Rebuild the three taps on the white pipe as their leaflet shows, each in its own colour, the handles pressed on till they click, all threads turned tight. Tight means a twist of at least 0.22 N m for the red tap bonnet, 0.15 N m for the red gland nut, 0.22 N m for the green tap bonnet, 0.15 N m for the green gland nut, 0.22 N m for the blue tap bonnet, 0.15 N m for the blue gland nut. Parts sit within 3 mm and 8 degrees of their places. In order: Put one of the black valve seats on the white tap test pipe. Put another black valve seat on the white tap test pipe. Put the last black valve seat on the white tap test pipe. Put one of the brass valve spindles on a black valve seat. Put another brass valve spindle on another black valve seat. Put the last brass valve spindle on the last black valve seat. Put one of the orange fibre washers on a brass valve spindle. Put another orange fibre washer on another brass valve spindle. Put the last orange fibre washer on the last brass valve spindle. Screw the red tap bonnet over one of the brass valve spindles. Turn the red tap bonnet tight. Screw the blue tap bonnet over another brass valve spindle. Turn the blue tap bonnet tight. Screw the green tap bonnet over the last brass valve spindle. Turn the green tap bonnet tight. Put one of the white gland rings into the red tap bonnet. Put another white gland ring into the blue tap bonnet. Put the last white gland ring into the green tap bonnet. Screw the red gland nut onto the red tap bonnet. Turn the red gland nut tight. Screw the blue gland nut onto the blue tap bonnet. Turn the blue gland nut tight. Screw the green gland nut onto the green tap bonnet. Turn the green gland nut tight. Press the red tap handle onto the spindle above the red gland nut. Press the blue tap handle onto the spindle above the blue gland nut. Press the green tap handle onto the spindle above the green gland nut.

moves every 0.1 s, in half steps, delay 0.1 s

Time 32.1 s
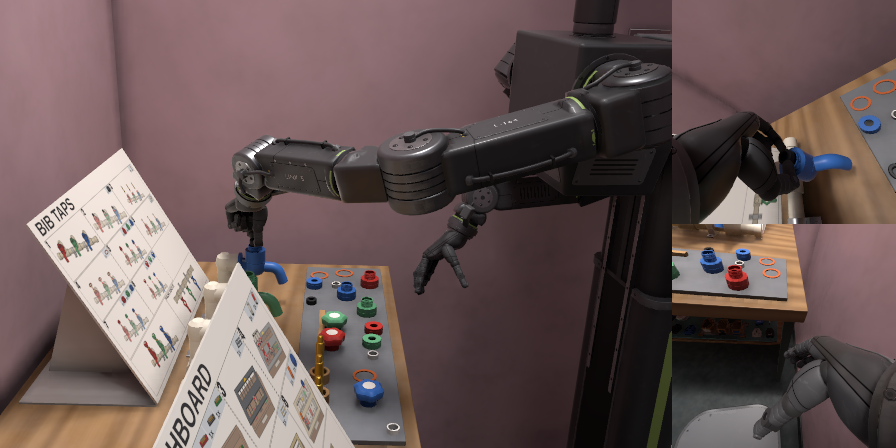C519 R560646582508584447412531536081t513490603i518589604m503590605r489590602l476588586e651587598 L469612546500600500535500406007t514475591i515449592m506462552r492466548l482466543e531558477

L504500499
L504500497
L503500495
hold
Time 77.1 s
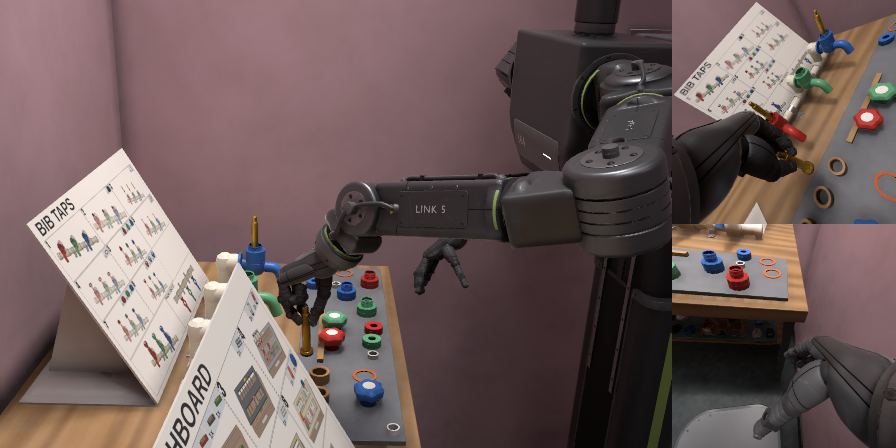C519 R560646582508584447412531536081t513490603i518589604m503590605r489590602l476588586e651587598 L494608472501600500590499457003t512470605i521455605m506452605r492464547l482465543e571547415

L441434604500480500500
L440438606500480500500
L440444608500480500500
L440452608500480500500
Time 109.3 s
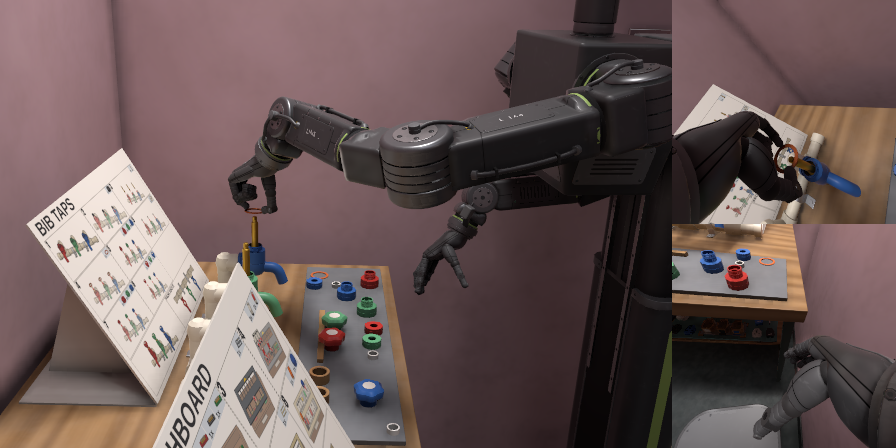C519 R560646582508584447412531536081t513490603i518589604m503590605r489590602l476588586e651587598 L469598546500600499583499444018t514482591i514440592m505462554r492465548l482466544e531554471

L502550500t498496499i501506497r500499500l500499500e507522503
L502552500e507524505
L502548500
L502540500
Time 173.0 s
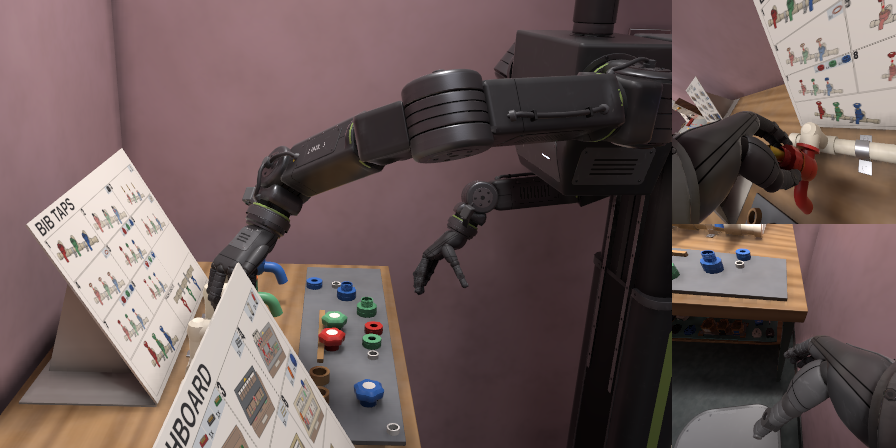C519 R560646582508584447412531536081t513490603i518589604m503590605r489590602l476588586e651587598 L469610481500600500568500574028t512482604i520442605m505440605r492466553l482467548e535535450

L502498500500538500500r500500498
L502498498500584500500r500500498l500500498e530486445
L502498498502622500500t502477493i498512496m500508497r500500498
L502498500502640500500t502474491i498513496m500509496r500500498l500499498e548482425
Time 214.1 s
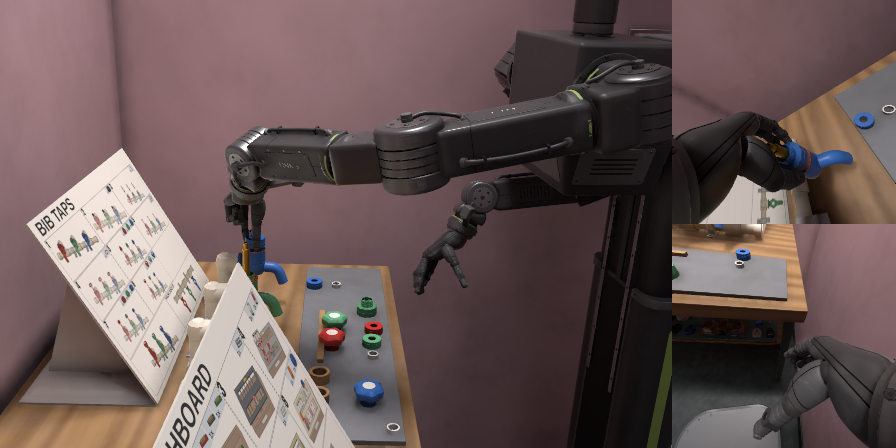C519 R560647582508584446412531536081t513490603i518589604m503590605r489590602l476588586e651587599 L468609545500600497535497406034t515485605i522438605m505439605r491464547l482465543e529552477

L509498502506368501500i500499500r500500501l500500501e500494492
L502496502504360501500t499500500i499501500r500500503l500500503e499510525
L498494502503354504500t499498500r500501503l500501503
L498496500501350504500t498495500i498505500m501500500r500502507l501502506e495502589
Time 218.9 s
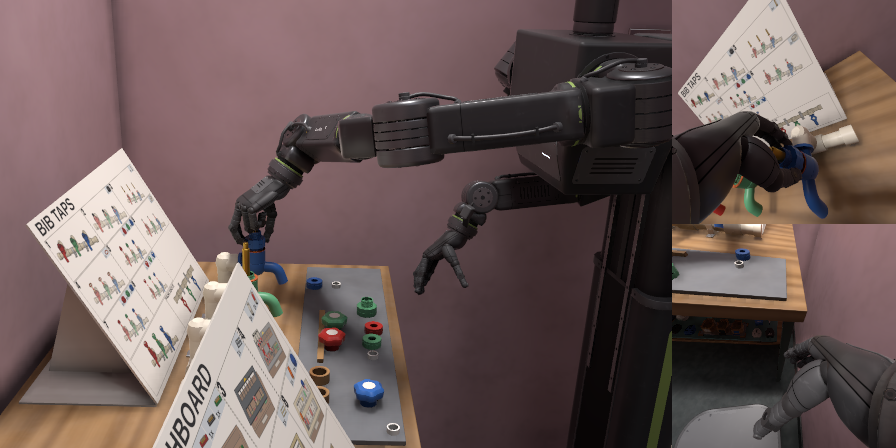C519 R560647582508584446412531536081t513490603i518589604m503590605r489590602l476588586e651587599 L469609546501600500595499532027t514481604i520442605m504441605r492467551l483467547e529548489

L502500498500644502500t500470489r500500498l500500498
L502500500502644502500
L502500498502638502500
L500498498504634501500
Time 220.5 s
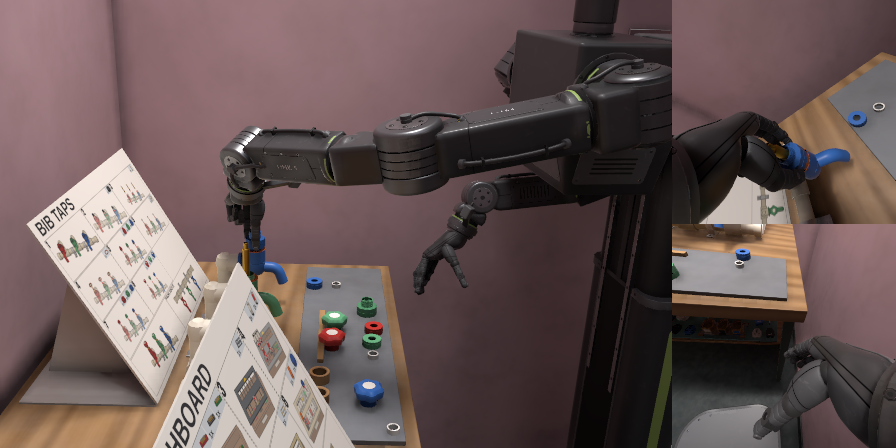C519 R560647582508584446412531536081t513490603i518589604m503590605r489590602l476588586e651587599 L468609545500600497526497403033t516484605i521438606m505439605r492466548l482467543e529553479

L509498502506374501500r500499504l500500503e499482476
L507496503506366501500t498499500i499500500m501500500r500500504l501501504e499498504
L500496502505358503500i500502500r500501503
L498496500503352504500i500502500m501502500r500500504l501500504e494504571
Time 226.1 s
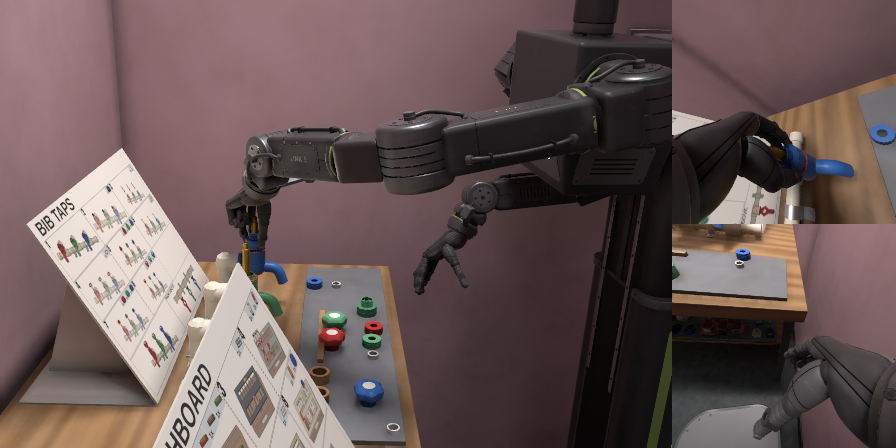C519 R560646582508584447412531536081t513490603i518589604m503590605r489590602l476588586e651587599 L469609546501600497547497412028t514482604i520442605m506441605r492466548l482466544e530552474

L504498501506582499500
L506498501506544499500t498480495i498511498m499510497r500499500l500499499
Lt499495499i500503499m500502499r500499500l500499500
L504498499500492500500t499501500i500499500m500499500r500501500l500500501e497494486
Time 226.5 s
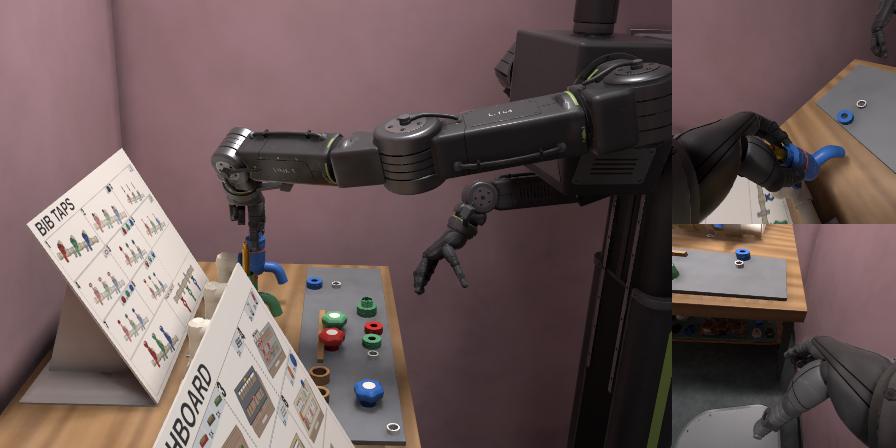C519 R560647582508584447412531536081t513490603i518589604m503590605r489590602l476588586e651587599 L469609546500600499498499400028t517482604i520441605m506442605r492466548l482466543e530555488

L502498498500454500500t500501500i500499500m501498500r500501500l500501501e497494433
L502498498500416500500t500501500i500498500m500498500l500501500
L504500497500390500500t500501500i500498500m500498500
L508500498502380500500t500502500i500497500m500497500
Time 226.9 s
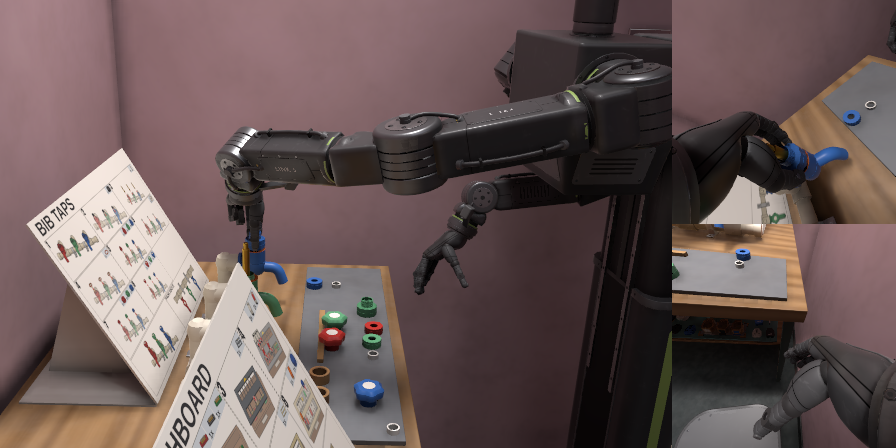C519 R560647582508584446412531536081t513490603i518589604m503590605r489590602l476588586e651587599 L468609546500600498516498401033t516485605i521439606m506440606r492466548l481466544e529553481

L508500500504376501500e500472457
L506498501506372501500i500499500r500500501l500500501e501490484
L502496502505364503500t498499500r500500502
L498496500503356504500r500499504l501501504
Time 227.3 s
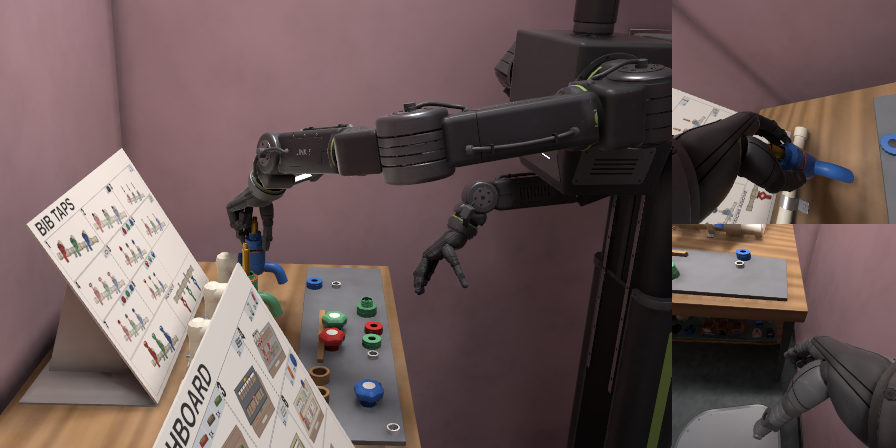C519 R560646582508584447412531536081t513490603i518589604m503590605r489590602l476588586e651587599 L469610545501600498575498434037t516487605i521436605m506437606r492466548l481466544e529548472

L498496500501350504500t497495500i499505500m499506500r500500507l501501506e494504585
L500496500501348504500t498494500i499506500
L502496500499366504500m500506500e501494616
L504496499498410502500t500499500i500506500m500501500
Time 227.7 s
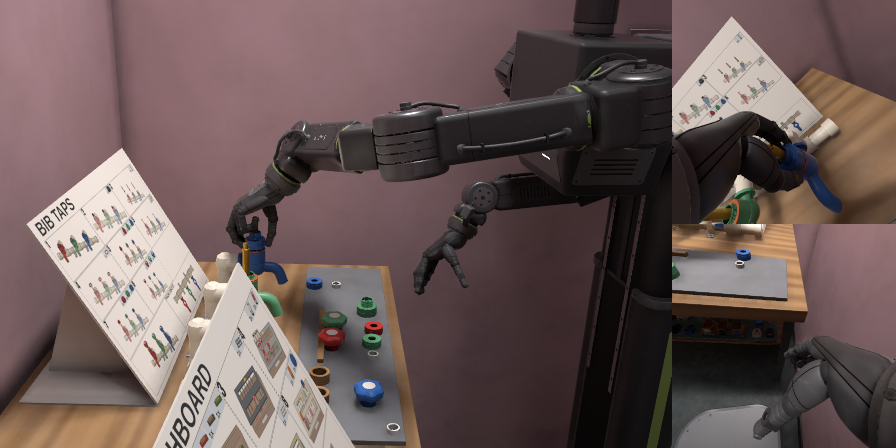C519 R560646582508584447412531536081t513490603i518589604m503590605r489590602l476588586e651587599 L469610545501600501600498508032t512485605i520440606m505440606r492466554l482467549e529549482

L504496499496452503500t503489498i500504499m500506498l500500499
L504496499498482500500t504478494i499509497m499511495r500500498l500500498
Lt506468489i498514495m499516493l501500498
Lr500500497l501500498
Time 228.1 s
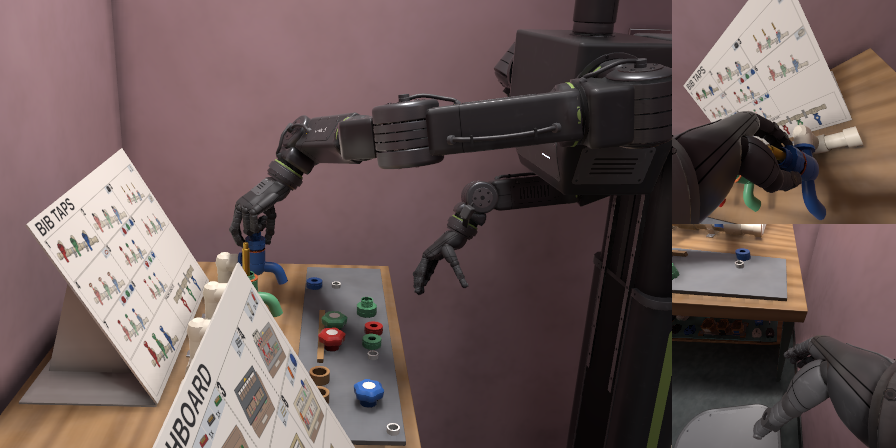C519 R560647582508584447412531536081t513490603i518589604m503590605r489590602l476588586e651587599 L469610546499600500589500545029t511483605i520442605m505441606r492466555l482467549e529549492

L502496500500502498500t505469489i498515495m500516493l501500498
L502498500500536500500r500500498
L502498500500582500500r500500498l500500498
L502498500500622500500
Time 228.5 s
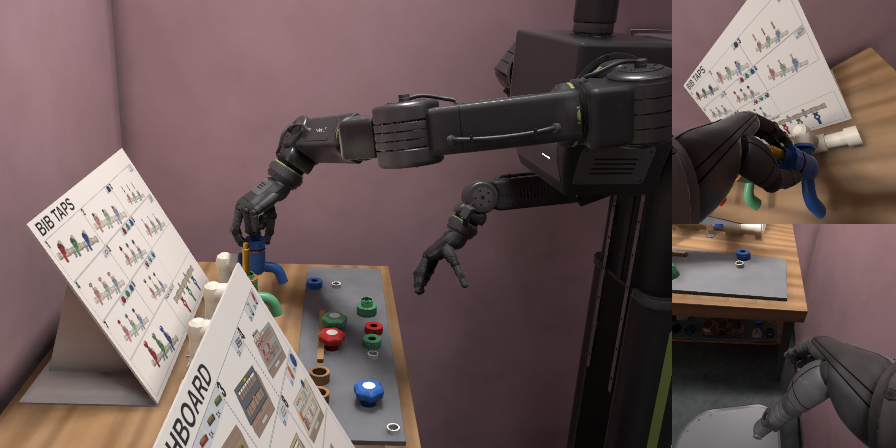C519 R560646582508584447412531536081t513490603i518589604m503590605r489590602l476588586e651587599 L469610546500600500591500542027t511482605i521442605m505442605r492466552l483467547e529549492

L502496500500640500500t506469489m500516494r500500498l500500498
L504496499500644500500
L504496499502642500500r500500498l500499498
L504496501502638500500
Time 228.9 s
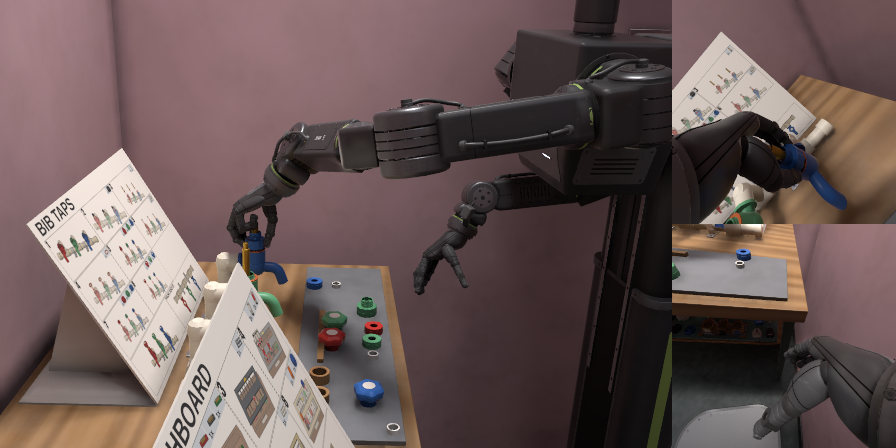C519 R560646582508584447412531536081t513490603i518589604m503590605r489590602l476588586e651587599 L469610545501600499596499473027t513482605i521442605m505442605r492467550l482467545e529548476

L502496502502634502500
L502496500504630501500t503471489i497517495r500499499l500499499
L502496500504630501500
L504496499506624499500
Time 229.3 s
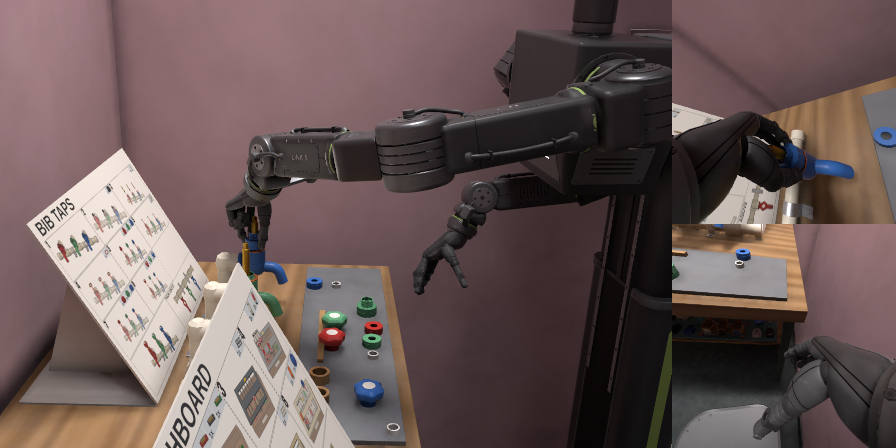C519 R560647582508584447412531536081t513490603i518589604m503590605r489590602l476588586e651586599 L469610546501600497552497414027t514482605i521441605m505442605r492466549l482466543e530551473

L506496501506592501500
L506498501506554501500t499478493i498514496m500512495
Lt499492499i499505499m500504499
L504496499500500500500t501500500i500499500m500499500
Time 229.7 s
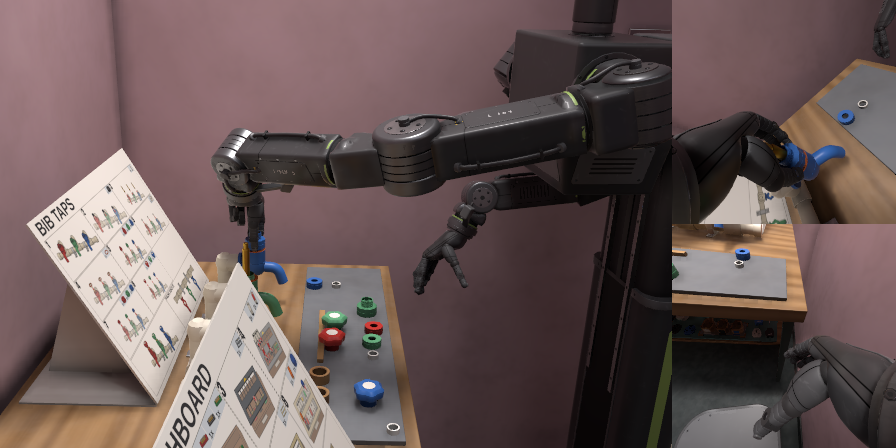C519 R560647582508584447412531536081t513490603i518589604m503590605r489590602l476588586e651587599 L469610546500600500498500400028t515482604i520441605m504442605r492466548l482465543e530555487

L502496500498460500500t500501500i500498500m500499500e499494443
L502498498498420500500t501501500i500497500m500498500
L504498497500390500500t501501500i500497500m500498500
L508500498502380500500t501503500i500496500m500496500
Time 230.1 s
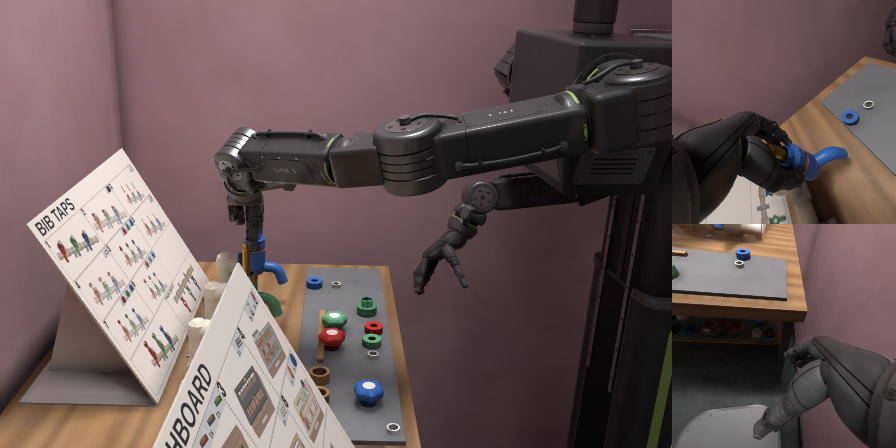C519 R560647582508584446412531536081t513490603i518589604m503590605r489590602l476588586e651587599 L468609546500600498514498401033t515485605i521439605m504441606r492466548l482465543e530554482

L508500500504376501500e500468451
L509500502504370501500t499501500i500499500r500500502l500500502e501490484
L505496503505362503500t498499500i500501500m501499500r500501505l500501503e499504515
L498496502503356504500t498498500l501502503
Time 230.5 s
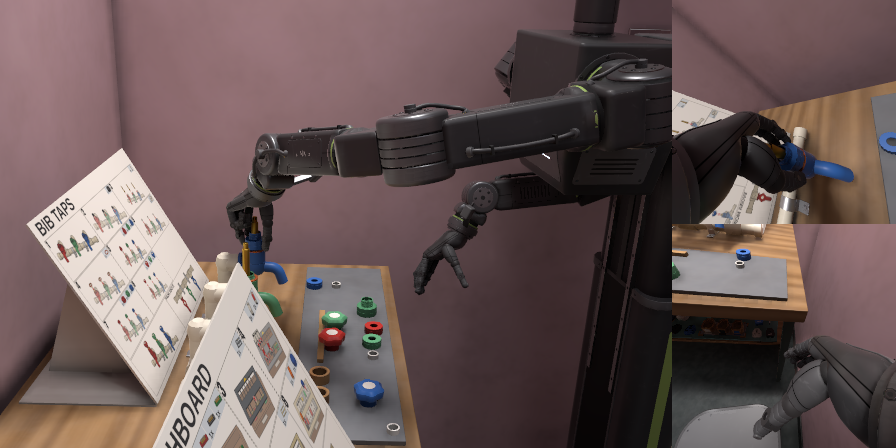C519 R560646582508584447412531536081t513490603i518589604m503590605r489590602l476588586e651587599 L469610545501600498567498426038t516487605i521435605m504437606r492466548l482465543e529549472

L496494501501352506500t498495500i499504500m501501500r499500506l500502505e495504578
L498494498501350504500t498494500i499506500e496500605
L500496498499362504500t499494500l500500503e501492616
L502496500498404502500t500499500i500506500
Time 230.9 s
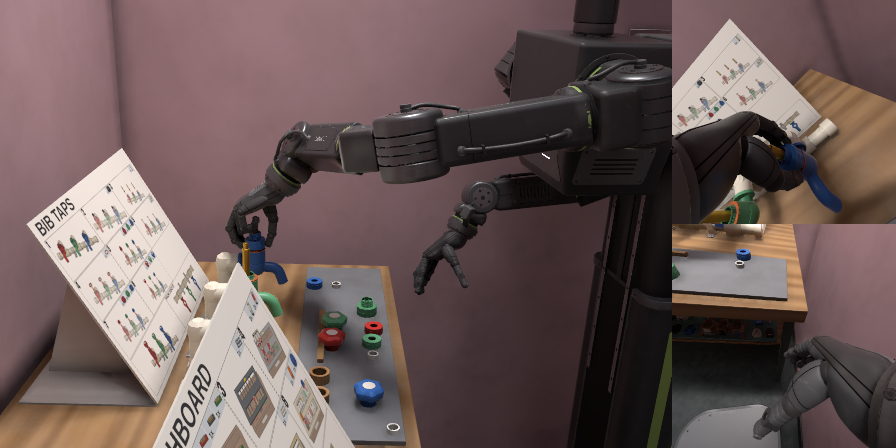C519 R560646582508584447412531536081t513490603i518589604m503590605r489590602l476588586e651587599 L469610546501600501600499506033t512484605i520439606m506437606r492466555l482468549e529550482

Lt503490498i500504499m500505499r500500499
L504496497498480500500t504479495i499509498m499510497r500500497l500499498
Lt504471490i498512496m499513495
Lt504473491i498513496l501500498
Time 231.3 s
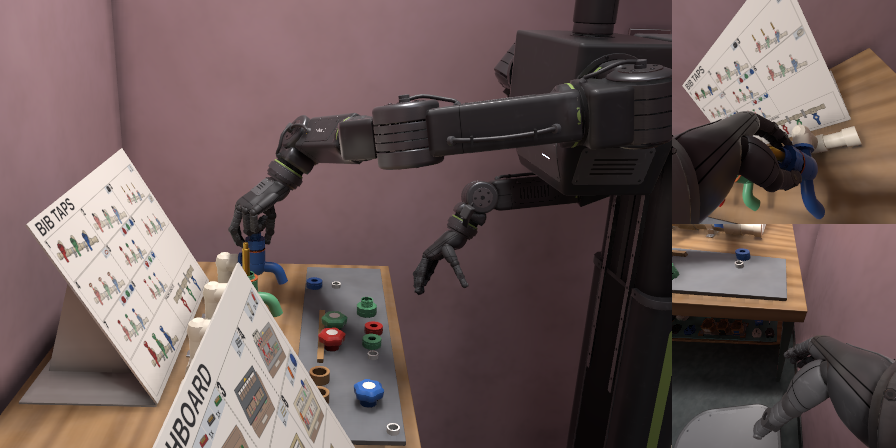C519 R560647582508584446412531536081t513490603i518589604m503590605r489590602l476588586e651587599 L469610546500600501589500546030t511483605i520441606m505440605r491466555l482467549e529549492

L502498498498500500500m500510496r500500498l501500498
L502498498500534500500t503471490i498514496m500512496r500500498
L502498498500578500500r500500498l500500498
L502496498500618500500t503471489r500500498l500500498
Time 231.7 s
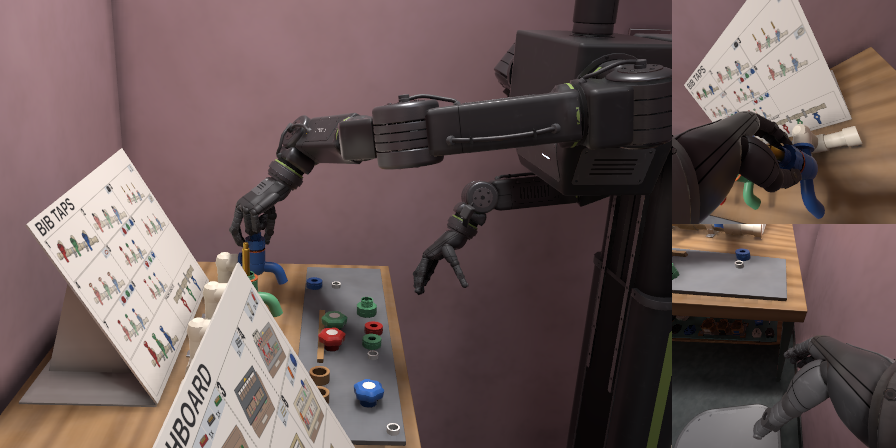C519 R560647582508584446412531536081t513490603i518589604m503590605r489590602l476588586e651587599 L469610546500600500590500543028t512481604i520442605m505440605r491466552l482467547e529549492

L502496498500640500500r500500498
L502496498500644500500r500500498l500499498
L502498498502642500500
L502496498502638500500r500499498
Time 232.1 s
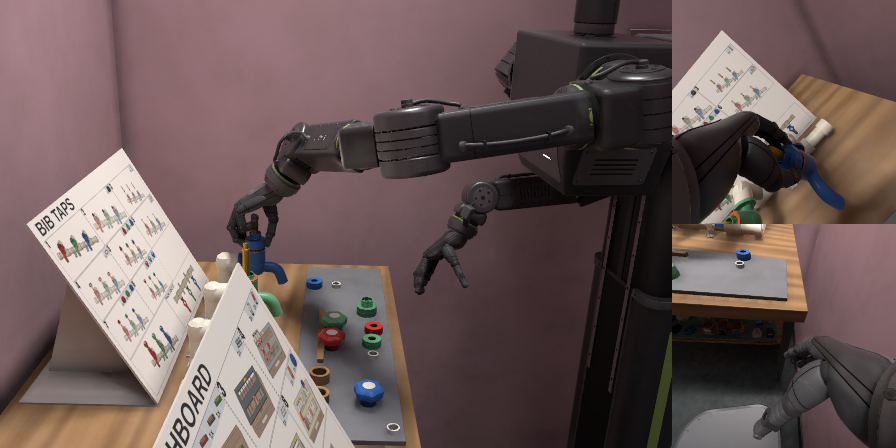C519 R560646582508584447412531536081t513490603i518589604m503590605r489590602l476588586e651587599 L469610546501600499597499475028t513481604i520441605m505440605r492466550l482466544e529548477

L500496498502634502500
L498496498504632501500t501472490i498516495l500499499
L498496498504630501500
L500496500506628499500
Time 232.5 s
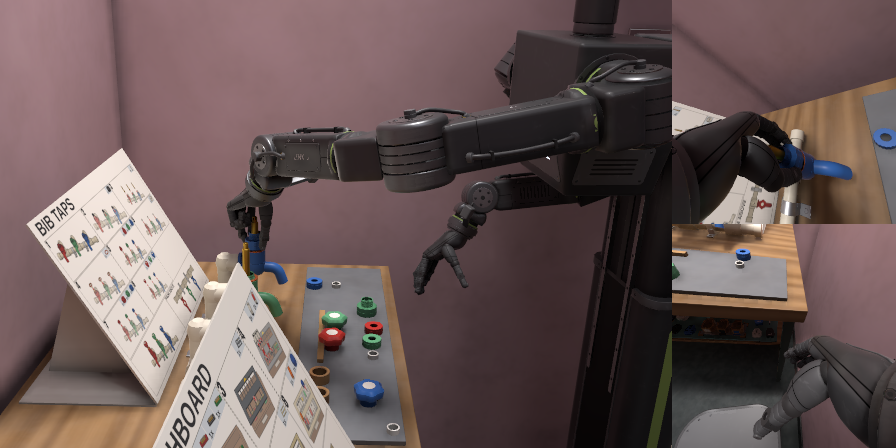C519 R560646582508584447412531536081t513490603i518589604m503590605r489590602l476588586e651587599 L469610546501600497553497415028t514481604i520441605m505440605r492466548l482465543e530551473

L502496502506596501500t499472490r500499499
L502498502506558501500t498477493i498513497m500509497
L502496502504524501500t499491498i499505499m500504499
L502496500502502500500t500500499i500499500m500499500r500501501
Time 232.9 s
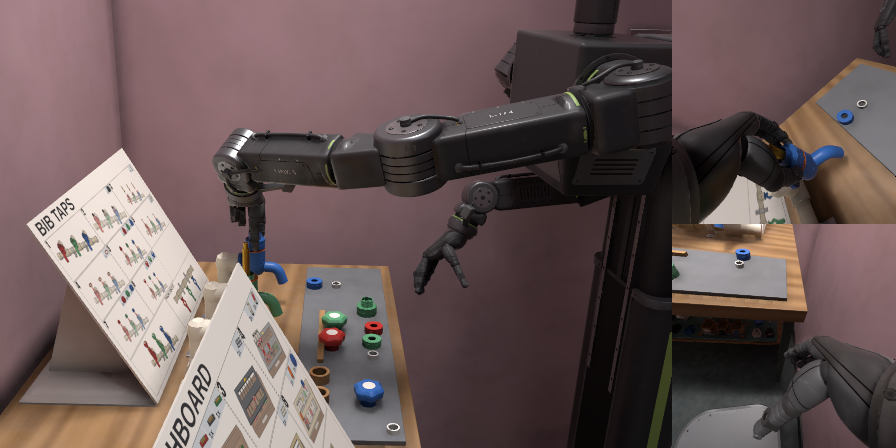C519 R560647582508584447412531536081t513490603i518589604m503590605r489590602l476588586e651587599 L469610546500600499499499400028t515481604i521441605m505441605r492465547l482465543e530555487

L500496500500466500500t500501500i500499500m500499500e498494449
L500498500500426500500t500501500i500498500m500498500
L502498498500396500500t500501500i500498500m500497500
L508500498502384500500t499502500i500496500m500497500
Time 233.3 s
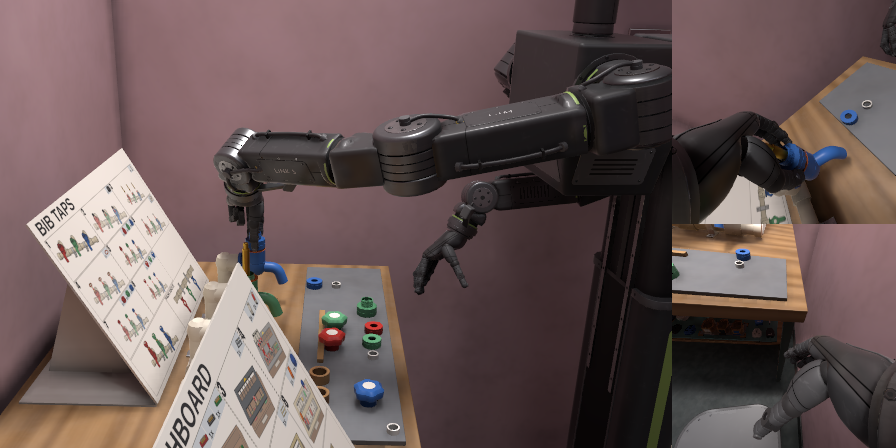C519 R560647582508584446412531536081t513490603i518589604m503590605r489590602l476588586e651587599 L468610546500600498512498401033t516484605i521439606m505439605r492466548l482465543e530554483

L510500500504378501500i500497500m500499500e498462447
L509498502504372501500i500499500e500482478
L505496503505366503500t499500500r500500503l500501501e500502508
L498496502505358503500i499501500l500502504
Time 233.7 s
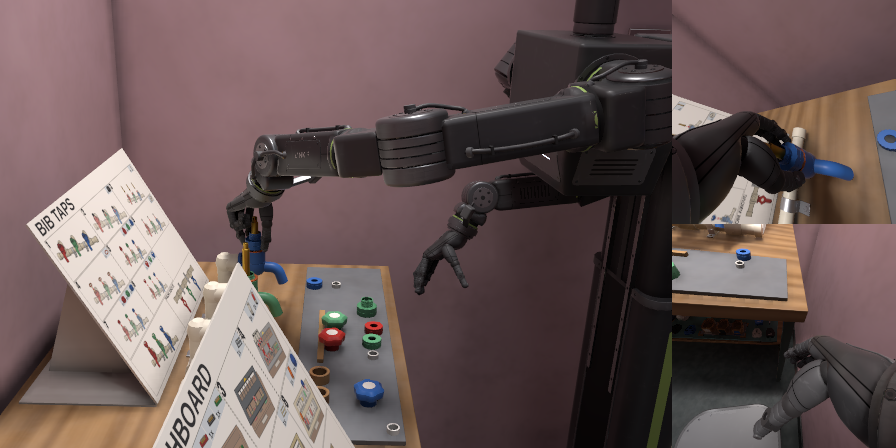C519 R560646582508584447412531536081t513490603i518589604m503590605r489590602l476588586e651587599 L469610545501600498571498430037t515486605i521435606m505437605r492466548l482465543e529549472

L496496501503352504500t498497500i499504500m501500500r500500507l501502507e496504572
L498496498501348504500t498495500i499506500
L500494498499356504500t499495500i500506500e499490618
L502496500496394503500t499500500i500506500
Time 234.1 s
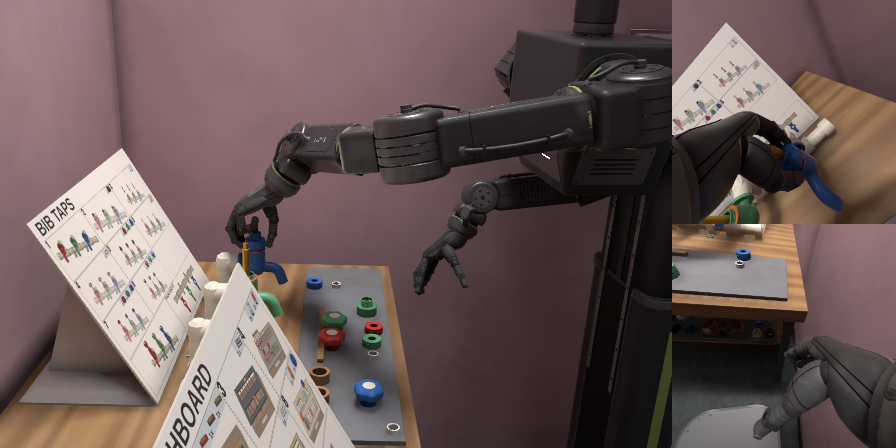C519 R560646582508584447412531536081t513490603i518589604m503590605r489590602l476588586e651587599 L469610546502600501600498502034t513485605i520439606m506437605r492466554l482467549e529550481

Lt502493499i500503499m499503499
L504496499498476500500t504482496i499508498m499508498r500500498l500500498
Lt505472491i498512496m499512496
Lt504482496i498508498m500506499r500500497
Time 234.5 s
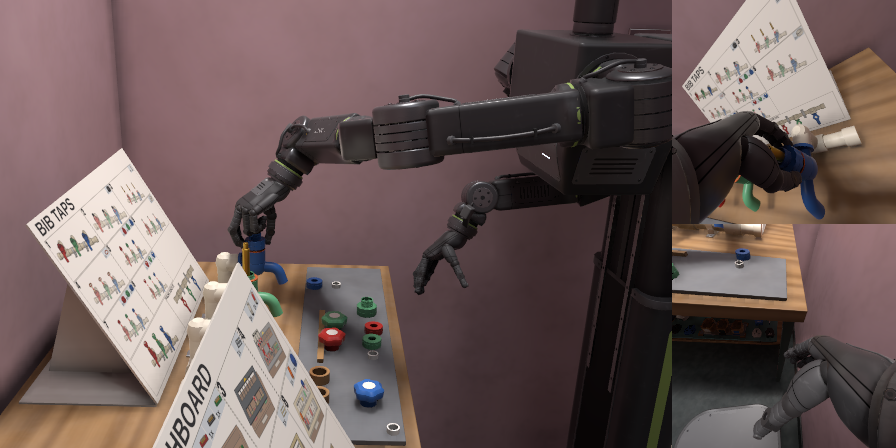C519 R560647582508584446412531536081t513490603i518589604m503590605r489590602l476588586e651587599 L469610546500600500589500545030t511483604i520441606m505439604r492466555l482467550e529549493

Lt503482495i498510497m500506498l501500498
L501498496500524500500t503478493i498513496m500508497r500500498
L502498498500568500500t502480495i499512497m500508498r500500498l501500498
L502498498500610500500i499511497m500507498r500500498l500500498
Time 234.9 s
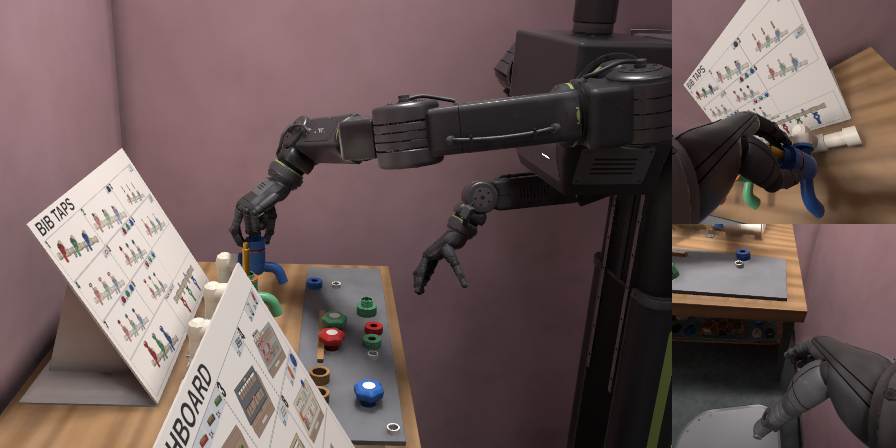C519 R560647582508584446412531536081t513490603i518589604m503590605r489590602l476588586e651587599 L469610546500600500590500544028t513482604i520441605m505440604r492466552l483467547e529549492

L502498498500636500500t501477493i499512496m500508498r500500498
L502498498500644500500t502474492i498513496m500509497r500500498l500500498
L504498497502644500500t502471490i498515496m500510497r500500498
L502496498502640500500r500499498l500499499
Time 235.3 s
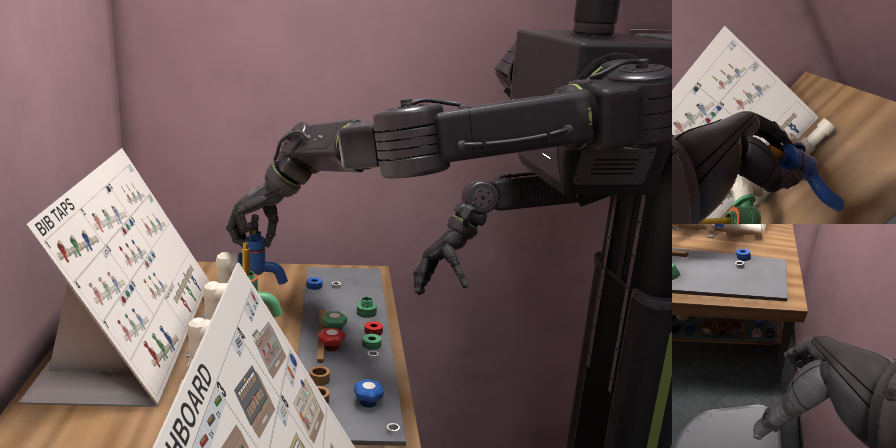C519 R560646582508584447412531536081t513490603i518589604m503590605r489590602l476588586e651587599 L469610546501600499598499479028t514482604i521442605m505440604r492466550l482467545e529548477

L500496498504634501500t502472490i498515495l500499499
L500496498504632501500t501473491i497516495m499511496
L498496498504630501500
L500498500504630501500r499499499l500499499
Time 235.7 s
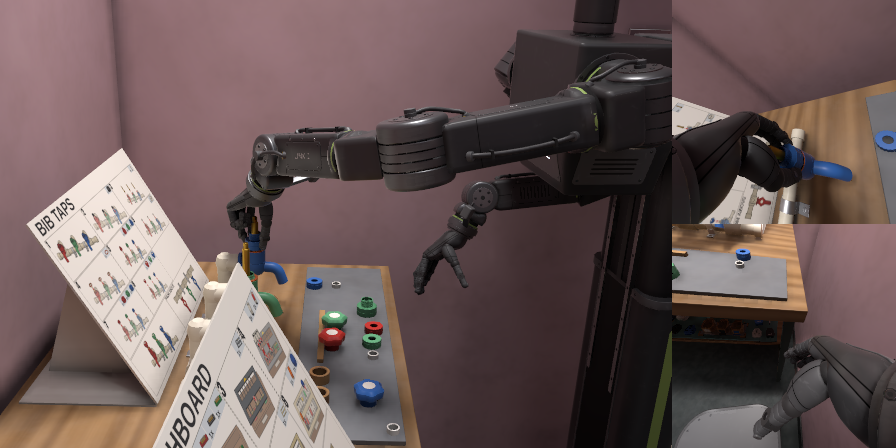C519 R560646582508584447412531536081t513490603i518589604m503590605r489590602l476588586e651587599 L469610546501600497556497417028t514481604i521441605m505440605r492465548l482466543e530551473

L502498500508602500500
L502500502508564500500t499476492i498515496m500509497
Lt499489498i499507499m500504499
Lt499500500i501500500m500499500r501501501l500501501
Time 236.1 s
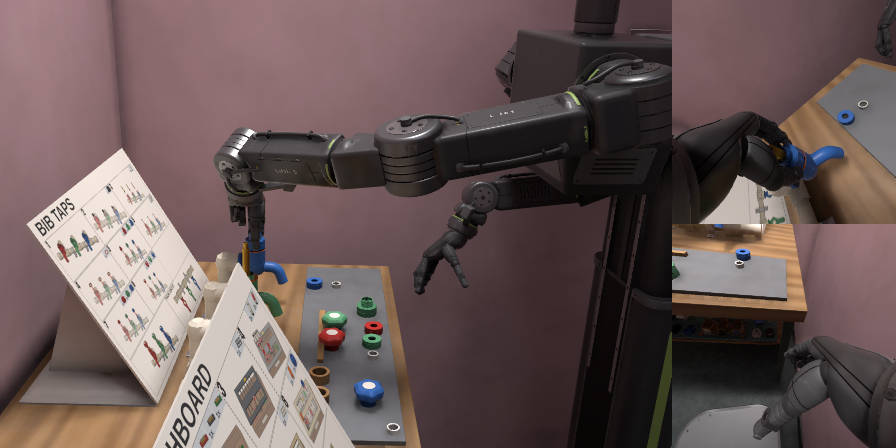C519 R560647582508584447412531536081t513490603i518589604m503590605r489590602l476588586e651587599 L469610546500600499500499400027t516481604i520440605m504441604r491465547l482465543e530555487

L500498500500474500500t499501500i500499500m500499500e498496462
L500498500498434500500t499501500i500498500m500498500
L502498500500400500500t499501500i500498500m500497500
L506498499502384502500t499501500i500497500e496456409
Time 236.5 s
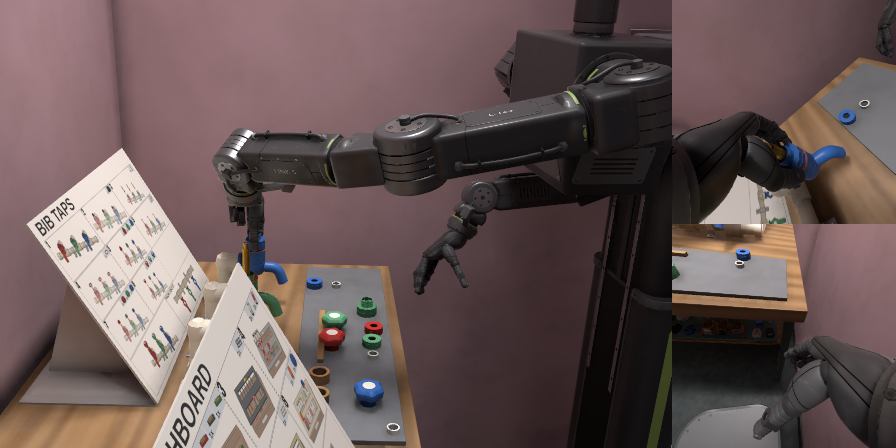C519 R560647582508584446412531536081t513490603i518589604m503590605r489590602l476588586e651587599 L468610546500600498509498400032t516484605i520438606m504439604r492466548l482466543e530554484

L508500500504380501500t500501499m500499500e498458439
L511500502504374499500i500499500m500502500e500480471
L507498503506368501500m500502500e499504504
L500496502505358503500t499501500m500501500r499500503l501501502
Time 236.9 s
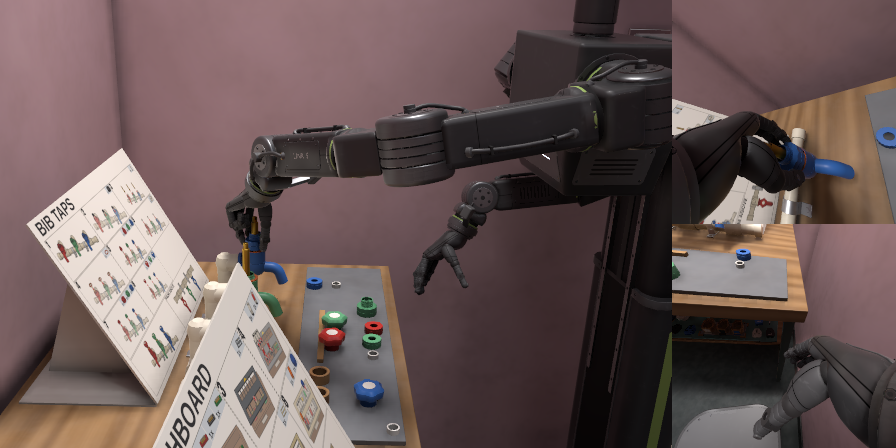C519 R560646582508584447412531536081t513490603i518589604m503590605r489590602l476588586e651587599 L469610545501600498568498427036t515485604i520436606m504437604r492466548l482466544e529549472

L496494501503352505500t497499501i500503500m501499501r499501507l501501507e496506564
L498494498501350504500t497496501i500507500e495502597
L500496498499352504500l500500504e499494618
L502496498498386502500t500499500i500507500
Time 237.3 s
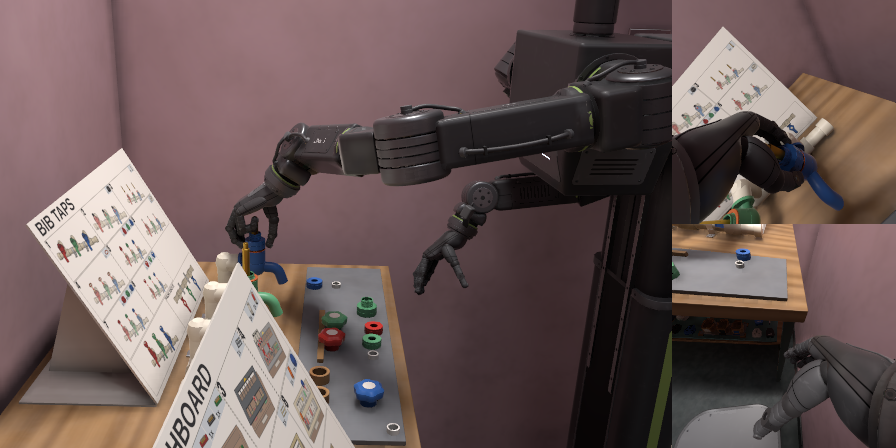C519 R560646582508584447412531536081t513490603i518589604m503590605r489590602l476588586e651587599 L469610546501600501600499497034t513485605i520439606m505437605r491467554l483467549e529550480

L502496500496430503500t501494499i499504499m500503499
Lt503483496i498508498m500508498r500499498l500500499
L504498497498490500500t504473492i498512496m500512496r500500497l500500498
Lt504473492i498513496l501500498
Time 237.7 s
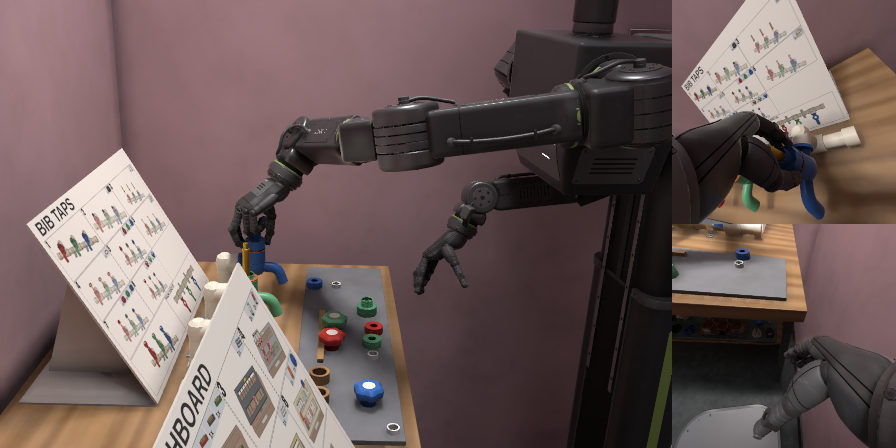C519 R560647582508584446412531536081t513490603i518589604m503590605r489590602l476588586e651587599 L469610546500600500589500545030t512483605i520442606m505439605r491466555l482467550e529550492

Lt503472490i498515495m499511496r500500498l501500498
L502496498500518500500t503471490r500500498l501500498
L502496498500560500500r500500498
L501496496500604500500i498516495m500511496r500500498l500500498
